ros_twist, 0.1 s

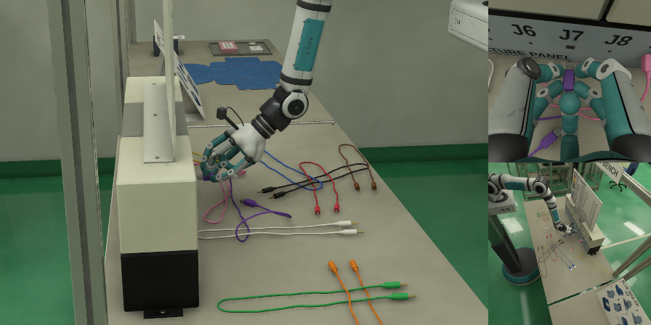R 677 -191 76, 73 4 -68, -49 -66 -57, 22, tips 0 -25 147, 23 -8 147, 8 9 144, 13 -17 93, -13 -6 146. Base. Camera 814 1446 716, -12 -93 -35, -99 13 0

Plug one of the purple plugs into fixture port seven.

twist: {linear: {x: 0.030, y: -0.008, z: -0.027}, angular: {x: 0.00, y: 0.00, z: 0.00}}
gripper: {position: 0.007}
thumb: {thumb_x: 0.000, thumb_y: 0.000, thumb_z: 0.000}
index: {index_x: 0.000, index_y: 0.000, index_z: 0.000}
middle: {middle_x: 0.000, middle_y: 0.000, middle_z: 0.000}
ring: {ring_x: 0.000, ring_y: 0.000, ring_z: 0.000}
little: {little_x: 0.000, little_y: 0.000, little_z: 0.000}
cmd_vel: {linear: {x: 0.000, y: 0.000}, angular: {z: 0.00}}
